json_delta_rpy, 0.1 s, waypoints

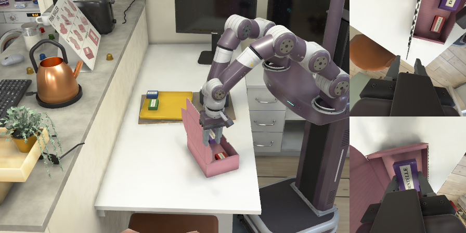R 449 -47 102, 0 1 -100, -100 2 0, 52. L 541 149 229, 9 -1 -100, -100 0 -9, 40. Base. Camera 1055 1250 1164, -27 -79 -56, -93 35 -5

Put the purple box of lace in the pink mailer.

{"right": {"position": {"x": 0.0, "y": 0.0, "z": -50.0}, "rotation": {"roll": 0.1, "pitch": 0.1, "yaw": 0.0}, "grip": 0.46}, "left": {"position": {"x": 0.3, "y": -0.4, "z": -0.6}, "rotation": {"roll": 0.2, "pitch": -0.2, "yaw": 0.0}}}
